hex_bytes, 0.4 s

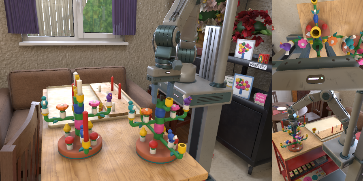R 104 274 718, 0 100 -1, -92 -1 -40, 49. Base. Camera 493, 1 32 95, 100 -4 0

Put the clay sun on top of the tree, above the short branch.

5CB8E154D8027F08D28DE800800800
